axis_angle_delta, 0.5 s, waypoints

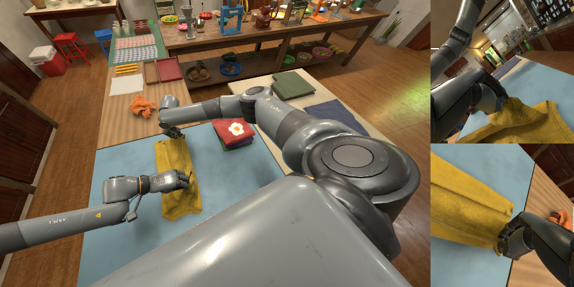R 619 -71 61, -6 -45 -89, 43 79 -43, 0, tips 16 44 121, 24 57 125, 6 57 124, -13 51 121. L 322 0 118, -7 -44 -90, 10 89 -45, 0, tips 17 -50 119, 24 -55 124, 6 -54 124, -13 -50 121. Base. Camera 113 -31 687, 49 -25 -83, -46 -89 0

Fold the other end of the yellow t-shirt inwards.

right position: -0.4 -2.7 0.8; rotation: 0.99 -0.12 0.01 8.2; thumb: 0.4 2.4 -1.2; index: -0.2 -1.9 -0.8; middle: 0.0 -0.9 -0.4; ring: 0.0 0.1 0.0
left position: -1.0 -5.0 3.8; rotation: 0.99 -0.15 -0.05 10.9; thumb: 0.4 -1.8 -1.0; index: -0.1 1.8 -0.8; middle: 0.0 0.9 -0.4; ring: 0.0 0.0 0.0
base: 0.0 0.0 0.0
